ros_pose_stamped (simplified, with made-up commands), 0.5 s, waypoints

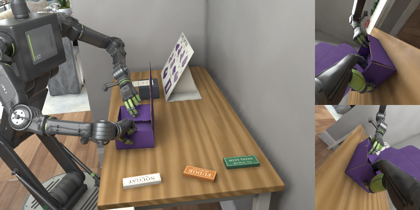R 552 -131 43, 29 40 -87, -33 89 30, 5, tips 14 39 123, 23 58 124, 7 60 125, -9 43 56, -22 42 51. L 481 74 50, 50 -7 -86, -35 89 -28, 45, tips 15 -17 124, 24 -79 125, 6 -74 125, -10 -40 63, -22 -39 57. Base. Camera 1048 -1016 701, -34 82 -45, 93 36 -6
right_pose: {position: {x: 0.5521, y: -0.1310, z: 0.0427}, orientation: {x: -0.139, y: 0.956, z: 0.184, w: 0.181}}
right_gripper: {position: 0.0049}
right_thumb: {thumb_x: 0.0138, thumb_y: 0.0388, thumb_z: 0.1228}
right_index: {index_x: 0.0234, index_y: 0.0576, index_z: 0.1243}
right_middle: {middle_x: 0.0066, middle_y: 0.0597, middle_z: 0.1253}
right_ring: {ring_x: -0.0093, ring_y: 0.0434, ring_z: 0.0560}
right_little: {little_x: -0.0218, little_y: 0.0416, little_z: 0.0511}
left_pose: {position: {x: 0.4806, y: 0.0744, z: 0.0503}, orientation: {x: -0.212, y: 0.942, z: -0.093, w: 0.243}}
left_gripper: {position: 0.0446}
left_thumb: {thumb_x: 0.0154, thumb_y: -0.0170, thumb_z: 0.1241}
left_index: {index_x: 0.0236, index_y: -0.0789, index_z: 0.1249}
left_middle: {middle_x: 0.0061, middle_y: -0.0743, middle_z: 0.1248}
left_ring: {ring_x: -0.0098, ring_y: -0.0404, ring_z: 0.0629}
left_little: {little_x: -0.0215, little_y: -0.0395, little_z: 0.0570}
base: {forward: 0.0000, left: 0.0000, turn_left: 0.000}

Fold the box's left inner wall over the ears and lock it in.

right_pose: {position: {x: 0.5480, y: -0.1295, z: 0.0192}, orientation: {x: -0.140, y: 0.961, z: 0.172, w: 0.166}}
right_gripper: {position: 0.0000}
right_thumb: {thumb_x: 0.0163, thumb_y: 0.0499, thumb_z: 0.1192}
right_index: {index_x: 0.0226, index_y: 0.0534, index_z: 0.1229}
right_middle: {middle_x: 0.0060, middle_y: 0.0526, middle_z: 0.1225}
right_ring: {ring_x: -0.0099, ring_y: 0.0426, ring_z: 0.0563}
right_little: {little_x: -0.0215, little_y: 0.0416, little_z: 0.0512}
left_pose: {position: {x: 0.4799, y: 0.0789, z: 0.0497}, orientation: {x: -0.206, y: 0.946, z: -0.067, w: 0.239}}
left_gripper: {position: 0.0176}
left_thumb: {thumb_x: 0.0155, thumb_y: -0.0346, thumb_z: 0.1211}
left_index: {index_x: 0.0227, index_y: -0.0682, index_z: 0.1242}
left_middle: {middle_x: 0.0062, middle_y: -0.0630, middle_z: 0.1227}
left_ring: {ring_x: -0.0098, ring_y: -0.0414, ring_z: 0.0615}
left_little: {little_x: -0.0210, little_y: -0.0405, little_z: 0.0553}
